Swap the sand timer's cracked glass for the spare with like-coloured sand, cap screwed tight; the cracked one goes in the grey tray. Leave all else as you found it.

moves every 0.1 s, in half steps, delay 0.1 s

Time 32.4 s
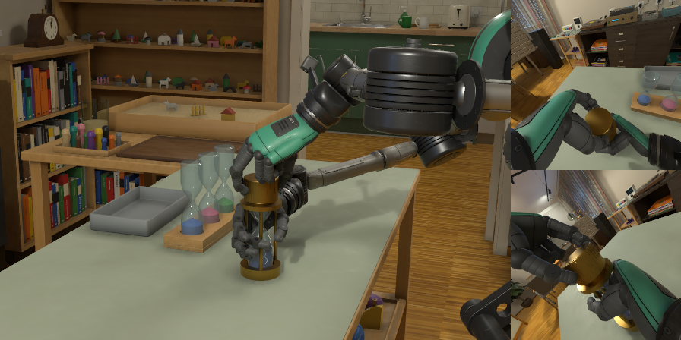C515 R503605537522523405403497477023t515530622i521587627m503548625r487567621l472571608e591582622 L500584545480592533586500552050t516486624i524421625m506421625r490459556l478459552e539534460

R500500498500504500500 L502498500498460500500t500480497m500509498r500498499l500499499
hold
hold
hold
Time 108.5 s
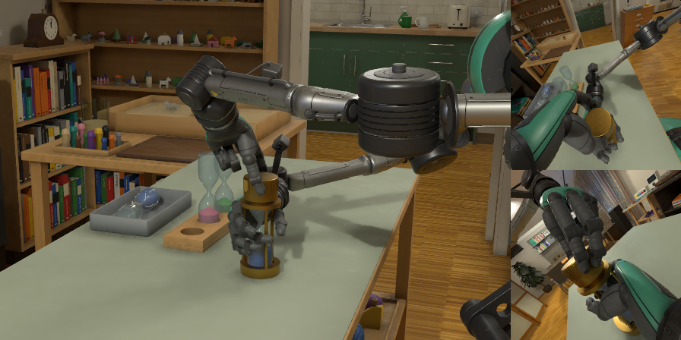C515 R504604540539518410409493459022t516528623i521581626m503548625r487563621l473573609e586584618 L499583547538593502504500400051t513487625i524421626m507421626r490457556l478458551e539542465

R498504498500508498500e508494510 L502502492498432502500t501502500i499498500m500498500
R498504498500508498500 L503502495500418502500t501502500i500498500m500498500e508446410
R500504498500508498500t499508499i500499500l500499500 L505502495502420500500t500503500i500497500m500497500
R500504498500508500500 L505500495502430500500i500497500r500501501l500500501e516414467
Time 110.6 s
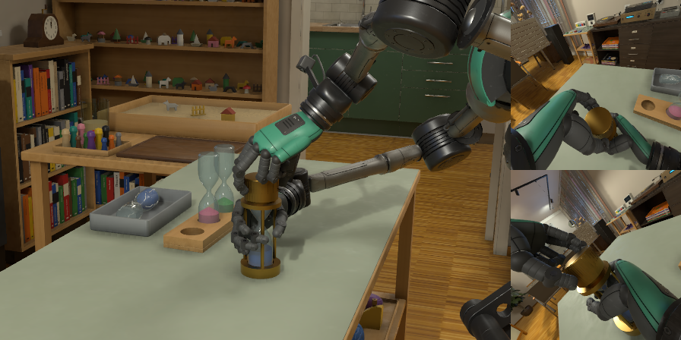C515 R502604539519519404402494479021t515528623i521581626m503547625r487563621l472572609e593583622 L501584547482592533588500548060t515491625i524416626m507416626r490459566l479461560e544511464

hold
hold
Lm499501500
R500502498498500500500 L498500500t500496500i500504500m499505500
L496500499
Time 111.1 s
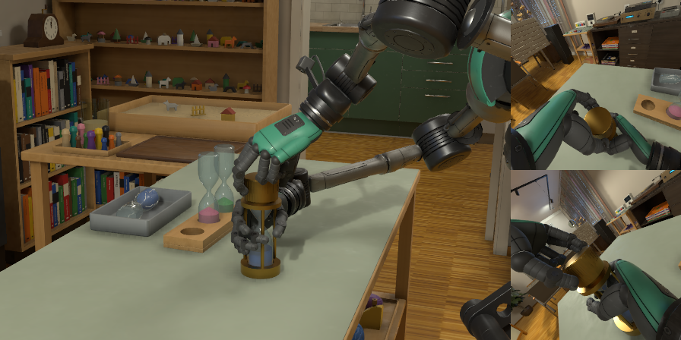C515 R502604539519518403402493480021t515528623i521581626m503547625r487563621l472572609e593584622 L501584547482592533588500548058t515490625i524417626m506417626r490459566l479461560e544512464

Lt500495500i500504500m500505500
R498502498500500500500 Lt500501500i500505500m500506500
Lm500501500
L500500500500504500500t500497500i500501500m500502499
R500502498500496500500 L500500500500518500500t501488499i500503499m500504498r500500498l500499498
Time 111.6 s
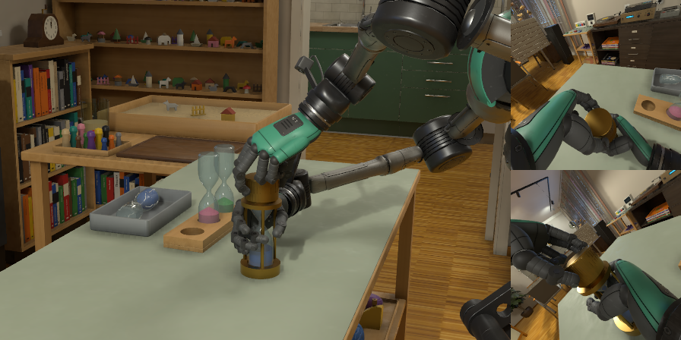C515 R502604539518518403402493480021t515528623i521581626m503547625r487563621l472572609e593584621 L500584547482592533588500548053t515490625i524421626m506421626r490459566l479461560e544512464

L498500498500538500500t501480498i499506499m500508498r500500497l500500497
R501502496500492498500 L495502497500566498500t501480497i499509499m500509498l501500497e497504432
R501502496500490498500 L493500496500586498500t501480497i499510499m500511498r500500497l501500497
R500502498500490498500 L493500496500584498500r500500497e503506431
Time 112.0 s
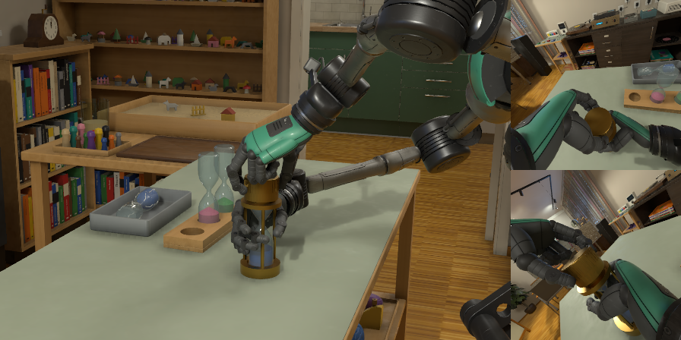C515 R503603539523518404403493476021t515528623i521581626m503547625r487563621l472572609e592584621 L500584547498593537600500505050t515486625i524421625m506422625r490459563l479461557e543513451

R500502498500490498500 L494502499500574498500t500481497l500500498e505500458
R502502498500492500500 L498502502500566498500r500500497l500500498
R502502500500492500500 L498502502500564498500
R500502498500492498500 L495500503502562498500r500499497l500499498
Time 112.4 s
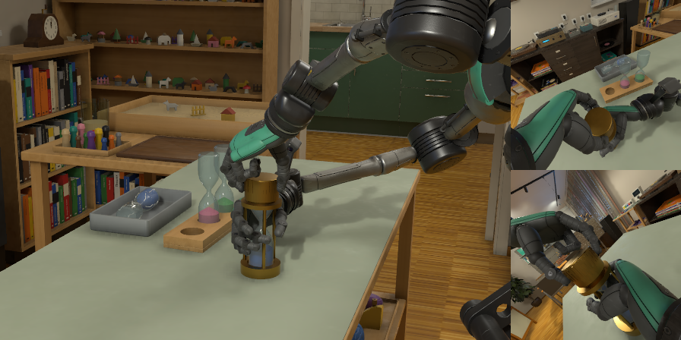C515 R503603540528517406405492470021t515528623i521581626m503547625r487563621l472572609e590584620 L500584547517593533589500454050t515486625i524421625m506422625r490460560l479461554e543516444

R498502498500492498500 L496500501502560498500e484586482
R500502500500492500500 L498500502500560498500
R500502500500492500500 L495500503500566498500r499499498l500499499
R500502500500492498500 L495500505500576500500
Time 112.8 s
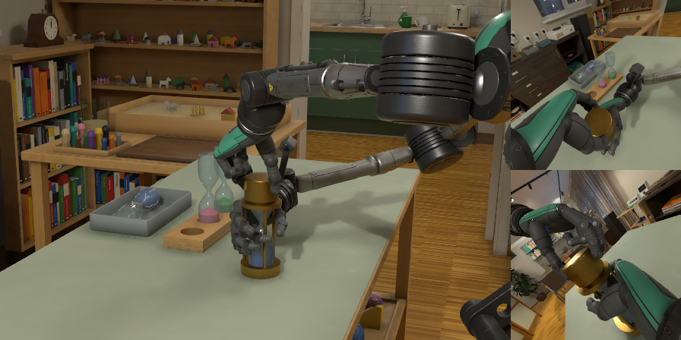C515 R504603539532517407406492466021t516528623i521581626m503547625r487563621l472572609e589584619 L499584547529593524565500424050t514486624i524421626m506422625r490459558l479460553e541529442

R500502500500490498500 L497500505500582500500
R500502500500490500500 L497500505500578500500r500499499l500499499
R500502500500492500500t498508498l500499500 L497500503500572500500
L500498502500546500500
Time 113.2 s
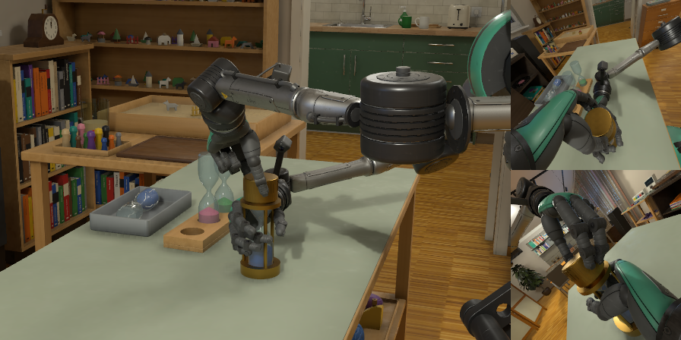C515 R504603540538517409409492460021t515528623i521581626m503547625r487563621l472572609e586584618 L499584547538593503506500400050t515487625i524421626m506422625r490457556l478458551e539542464

hold
R500502498502498498500
hold
hold
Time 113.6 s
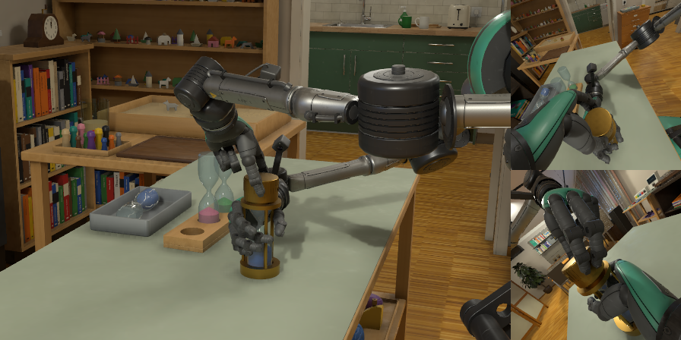C515 R504603540539518410409493459019t514530622i521581626m503547625r487563621l472571609e585584618 L499584547538593500499500400050t514487625i524421626m506422625r490457556l478458551e540542468

Rt500506500l500499500
hold
L498496498
hold
L498496498
hold
L500496498
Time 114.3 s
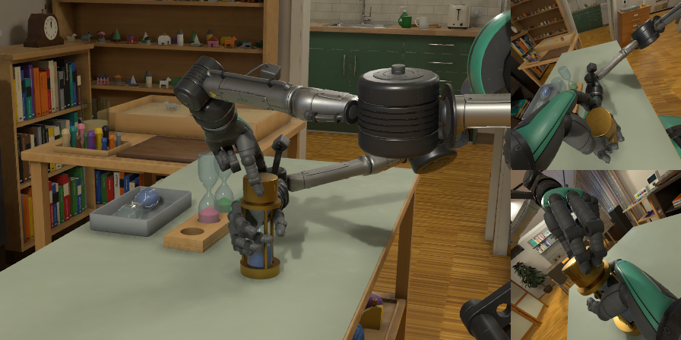C515 R504603540539518410409493459021t515528623i521581626m503547625r487563621l472570609e585584618 L499584547537593500499500400050t514487625i524421626m506422625r490457556l478458551e540542468

hold
R500502500500500500500 Lt501489499i499505499m500506499
L498496498498494500500t500499500i500501500m500501500
R500502500500502500500 L498498498498480500500t500501500i500499500m500499500
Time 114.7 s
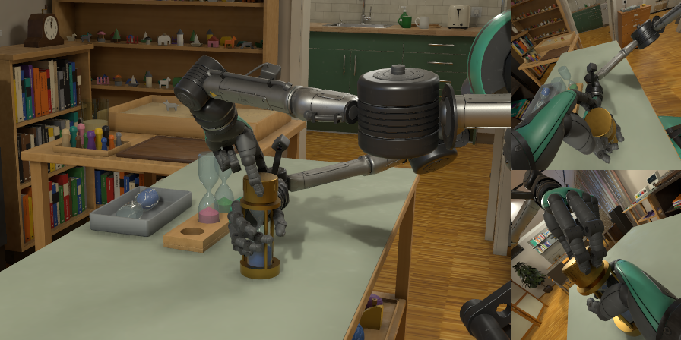C515 R504603540539518410409493459021t515528623i521581626m503547625r487563621l472570609e585584618 L499584547537593500501500400051t514487625i524421625m506421626r490457556l478458551e540542467

R500502500500504500500 L501498496500460500500t501502500i500498500m500499500e493490429
R500502500500506500500 L501500494500442500500t501502500i500498500m500498500
R498502498500508500500 L504502493500424500500t501503500i500497500m500498500
R498502498500508498500 L504502493500416502500t500504500i500495500m500494500r500502502l500501501e509438414
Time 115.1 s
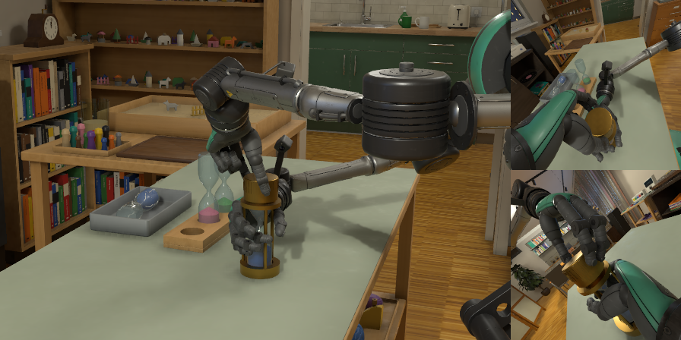C515 R504603540535518408407492463021t515528623i521581626m503547625r487563621l472570609e587584619 L499584547534593515541499409056t514490625i524418626m506419626r490457556l478458551e539539449

R500502498500508498500 L505500495502426502500t500503500i500496500m500495500r500502506l500501503e512416445
R500502498500508500500 L505500495502436500500t501501500i500498500m500497500r500500505l500501504
R500502498500506500500 L505502497500438498500r500501503l501503504
R498502498500506498500t501508499i499500500l500499500 L503500497500438498500r500500502l501501505
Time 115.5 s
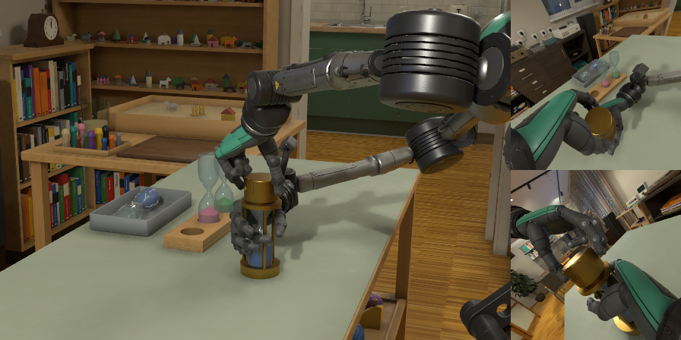C515 R503604540530518406405492468021t515528623i521581626m503547625r487563621l472570609e589584620 L499584546522593530581500441063t515492625i524414626m506414626r490459561l478460555e543520442

R498502498500506498500 L505500497500440500500r500500502l501501504e509456516
R498502498500506500500 L504500499500442500500r500500502e498498510
R498502498500506500500e504504501 L502498500500432500500r500500502l500500502e492514519
R498502498500508498500e509494506 L504498501500416502500r500500502
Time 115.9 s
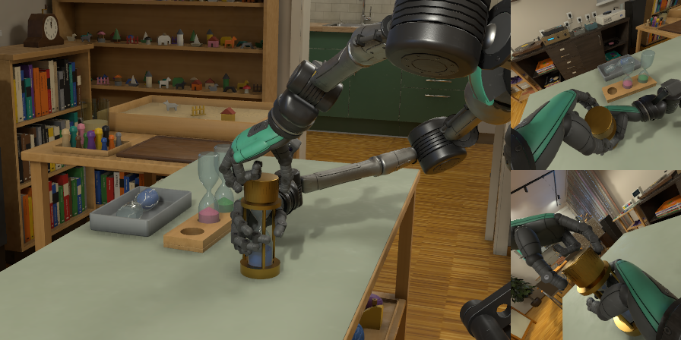C515 R503604539526518405404492472021t516528623i520581626m503547625r487563621l472569609e590585620 L500584546509593536597500476063t515492625i524414626m506414626r490459563l479461559e544515444

R498502500500510498500 L503496503502410502500r500500502
R500502500500510500500 L505498503502414502500
R500502498500506500500 L505500503500434500500r500501501e499500569
R498502498 L502500502498468500500
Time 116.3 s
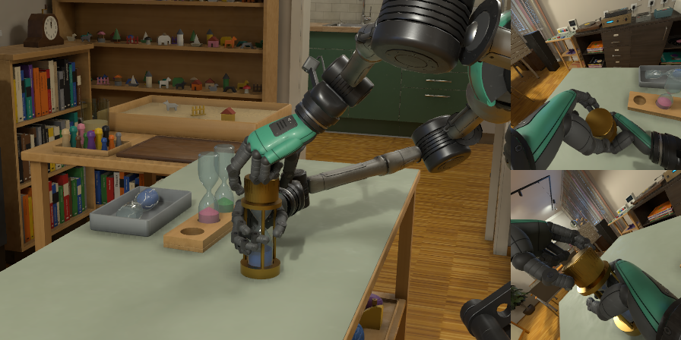C515 R503604539520518404403492479021t516528623i520581626m503547625r487563621l472569609e593584621 L501584547485592536593500537063t515492625i524414626m506414626r490459565l478461560e542515456

R498502498500502498500t499508499i501500500l500499500
hold
L500500498
Lt500496500i500505500m500505500
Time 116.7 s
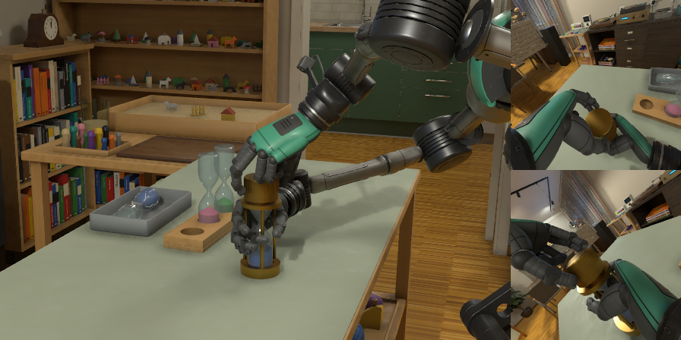C515 R502604539518518403402493480021t515528623i521581626m503547625r487563621l472569609e593584621 L500584547483593534590500545062t515492625i524414626m506414626r490460566l478461560e543515461

R500502498498498500500 L502500500
Lt500496500m500505500
Lt500496500i500505500m500506500
R498500498500500500500 Lt500496500i500505500m500506500
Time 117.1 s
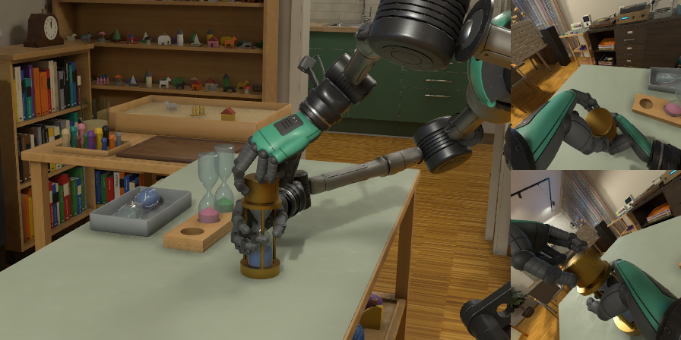C515 R502604539519517403402492480021t515528623i521581626m503547625r487563621l472569609e593584621 L501584547483593534590500545054t515488625i524419626m506420626r490460566l478461560e543515461

Lt500499500i500501500m500502499
L500500500500508500500t500491499i499503499m500504498r500500499l501500499
R500502498500496500500 L500500500500526500500t501484498i499507499m500507498r500500497l501500497
R502502498500494500500 L496502499500550498500t501481497i499509499m500510498
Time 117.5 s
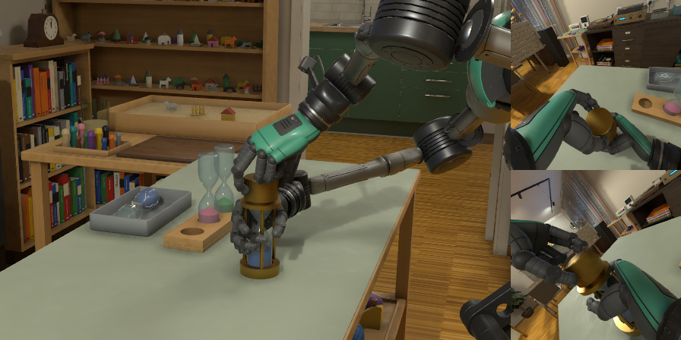C515 R502604539519517403403491479021t515528623i521581626m503547625r487563621l472569609e593585621 L501584547486593535593501537051t516486624i524420625m506420625r490460565l479461559e542515459

R502500498500490498500 L494502499500576498500t500483498i499510499r500500497e500508426
R502502498500490498500 L494502499500588498500t501482497i499511499m500512498r500500497l501500497e504506427
R500502498500490500500 L494502499500580498500e506502448
R500500498500490500500 L496502499500570498500r500500497
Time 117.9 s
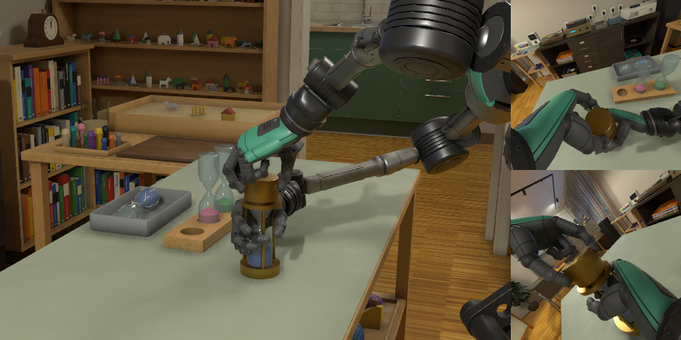C515 R503604539524517405404492474021t515528623i521581626m503547625r487563621l472569609e592585621 L500584547505593537599500486050t516486624i524421625m506421625r490460562l479461556e543516447

R500500498500492498500 L498502502500566498500r500500497l500500498
R500502498500492498500 L498502502500564498500
R500502500500492500500 L497502503500562498500e489556495
R500502500500492500500 L497502503500562498500r500499498l500499498
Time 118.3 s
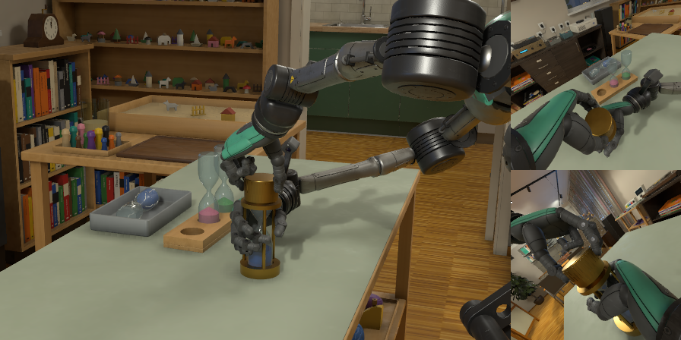C515 R503604539530517406406492468021t515528623i521581626m503547625r487563621l472569609e589585620 L499583547523593529578500437050t515486624i524421625m506421626r491460558l479461553e542525441

R500502500500492498500 L497502503500570498500
R500502500500490498500 L497500505500580498500e485570556
R500502500500490500500 L497500505500584498500t501481497r499499499l500499499
R500502500500490500500 L497500505500580500500
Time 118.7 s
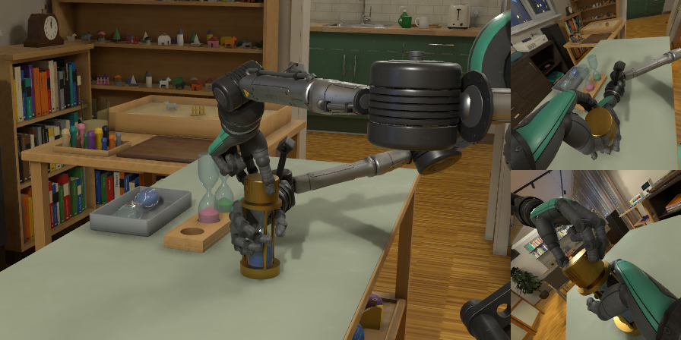C515 R504604539535517408407492464021t515528623i521581626m503547625r487563621l472569609e588584619 L499584547535593515539500408050t515486624i524421625m506422625r491460557l479460552e540536447

R500502500500492498500 L499498504500570500500
R502502500500494498500 L500498502500542500500m500510498r500498500l500499500
L500498500500516500500
R500500500
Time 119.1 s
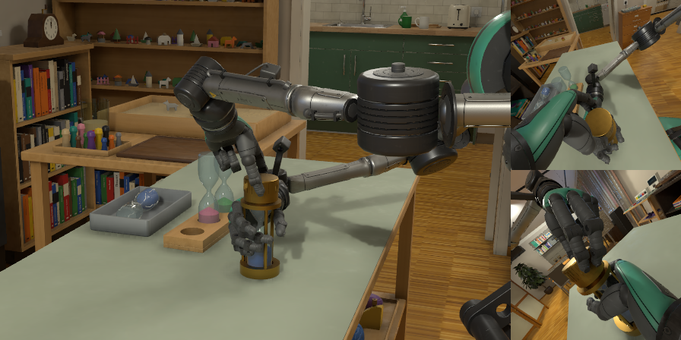C515 R504604540539517409409492459021t515529623i521581626m503547625r487563621l472569609e586585618 L499584547538593500499501400050t514487624i524422625m505422626r490458556l478458551e540541468

hold
L500498498498498500500t502485498i499507499m501508498r500500499
R500502500 L500500498498494500500t501495500i500502500m500503500r500500499
R500502500500502500500 L501500496498486502500t500501500i500499500m500499500r500501500
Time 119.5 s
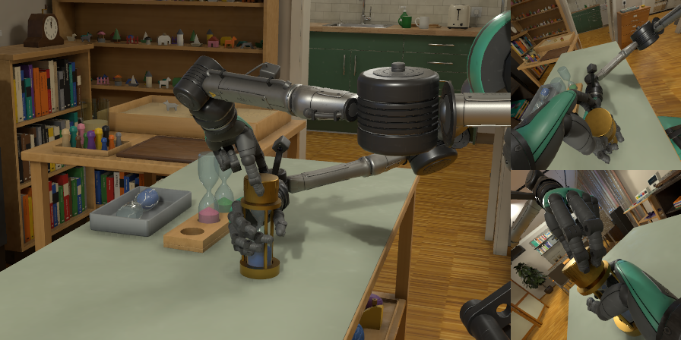C515 R504603540539517410409492459021t515529623i521581626m503547625r487563621l472569609e586584618 L499584547538593500500500400050t514487624i524421625m506421626r490457556l478458551e540541468

L499500496500468502500t500502500i500499500r500500501e493492439
R500502498500504498500 L499500494500450500500t501502500i500498500m500499500
R498502498500508498500 L502500492500430500500t501502500i500498500m500498500
R498502498500510498500 L504502493500416502500t501505500i500495500m500494500r500500501l500501501e509442406
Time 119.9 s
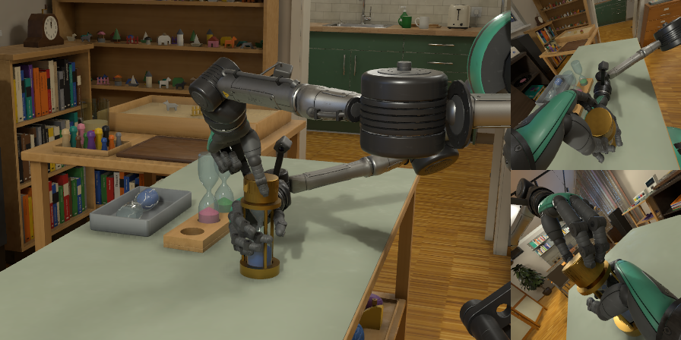C515 R504604540536517408408492463021t515528623i521581626m503547625r487563621l472569609e587585618 L499584547535593513535499406055t514489624i524419626m505419626r490458557l478458551e539539451

R500500498500508500500 L506500493500420502500t501503500m500494499r500502503l500500503e512418437
R500500498500506500500 L505500495502432500500m501496499r500502506l500501504e515412471
R498502498500506498500 L503502497502438500500m501500500l501503504
R498502498500506498500 L503498497500440500500r500500504l501502504
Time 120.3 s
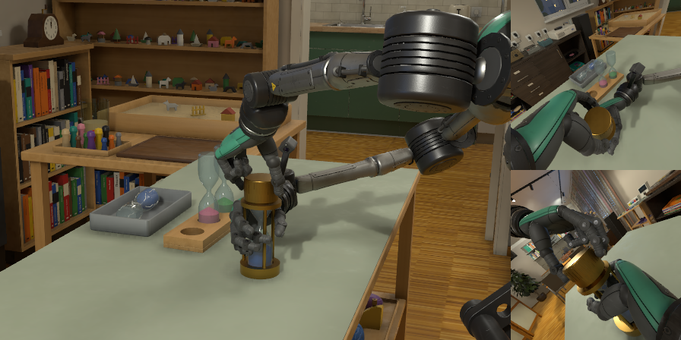C515 R503604539531517406406492468021t515528623i521581626m503547625r487563621l472569609e589585619 L500584547523593529578501437063t515492624i524414626m506414625r490460562l478460555e542520443

R500502498500506500500 L505500495500442498500m500501500r500500503e519428525
R500502498500506500500 L503500497500444500500l500500503e509468514
R498502498500506498500 L502500498500438500500r500500502e497502514
R498500498500508500500 L502496500500422502500
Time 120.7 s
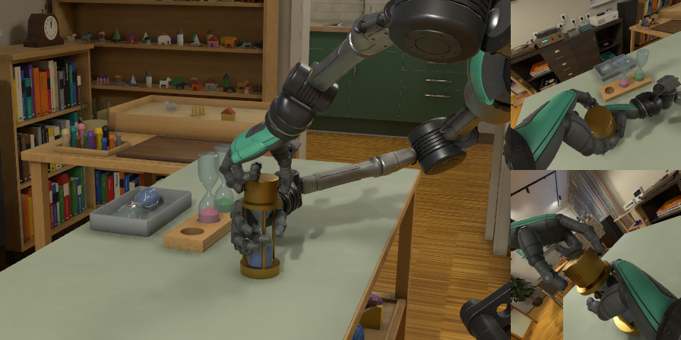C515 R503604539526517405404492472021t515528623i521581626m503547625r487563621l472569609e591584620 L500584546509593536597500476063t515492624i524414626m506415625r490460565l478461559e545511446

R498502498500510500500 L506500501500414502500
R498500500500510500500 L505496505502418502500
L503498503500434502500
R498502498500504498500 L502500500500464500500
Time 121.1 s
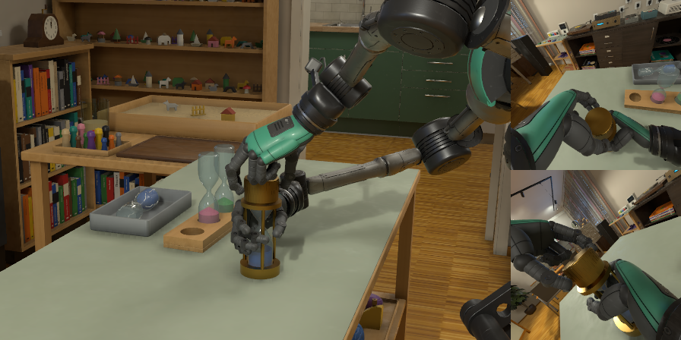C515 R503604539520517404403491478021t515529623i521581626m503547625r487563621l472569609e593585620 L501584547487592536595501533063t515492624i524414626m506415625r490460566l478461559e544511459

R498502498500502498500
hold
L500500500
hold
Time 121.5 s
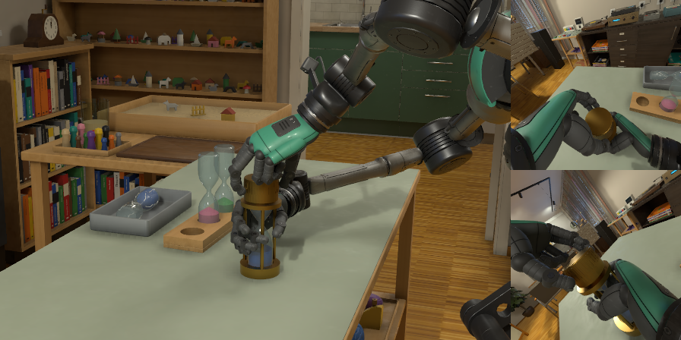C515 R502604539519517403403492479021t515528623i521581626m503547625r487563621l472569609e593585621 L501584547485592535593500537063t515492624i524414626m506415625r490460566l478461559e544511460

hold
L500502502
hold
hold
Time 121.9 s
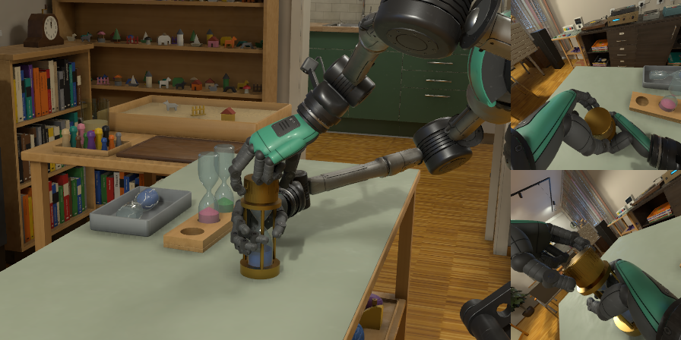C515 R502604539519517403403492479021t515529623i521581626m503547625r487563621l472569609e593585621 L501584547486592535593500537063t515492624i524414626m506415625r490460566l478461559e544511461

hold
R500500498498500500500 Lt500495500i499504500m500504500
L498500498i499505500m500505500
R500500498498498500500 Lt500495500m500505500
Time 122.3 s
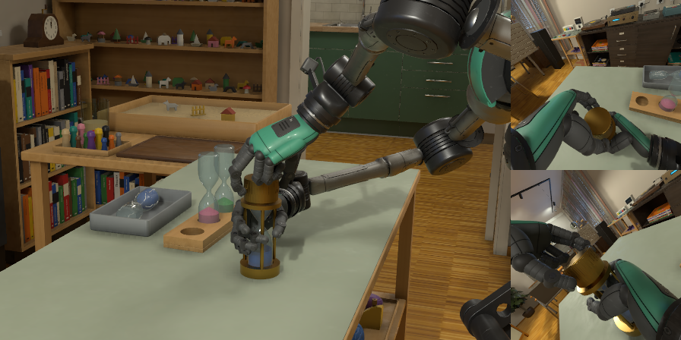C515 R502603539519516403402492480021t515529623i521581626m503547625r487563621l472569609e594585620 L501584547486592535593500537057t515489624i524417626m506418625r490460566l478461559e544511461

Lt500495500i500505500m500505500
Re501508494 Lt500501500i500505500m500505500
L498500500500504500500t500501500i500501500m501500500e502494498
R500500500500498500500 L498500500500518500500t500493499i500502499m500502499e502494484
